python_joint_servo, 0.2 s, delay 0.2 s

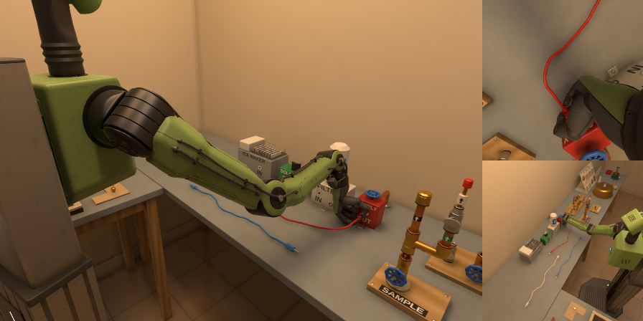R joints 38 29 58 -83 -105, 564 -547 43, 9 -89 -44, 14 45 -88, 11, tips 18 28 106, 18 65 107, 7 43 74, -10 40 66. Torso joints 662. Base. Camera -266 -587 567, 79 47 -40, 51 -86 0
arm.servo_j([0.662, 0.507, 1.006, -1.442, -1.824])
arm.gripper.move(0.011)
arm.move_thumb(0.018, 0.028, 0.106)
arm.move_index(0.018, 0.065, 0.107)
arm.move_middle(0.007, 0.043, 0.074)
arm.move_ring(-0.010, 0.040, 0.066)
torso.move(0.662)
base.move(0.000, 0.000, 0.000)

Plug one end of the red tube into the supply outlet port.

arm.servo_j([0.659, 0.509, 1.009, -1.443, -1.824])
arm.gripper.move(0.005)
arm.move_thumb(0.018, 0.032, 0.106)
arm.move_index(0.019, 0.061, 0.107)
arm.move_ring(-0.010, 0.041, 0.066)
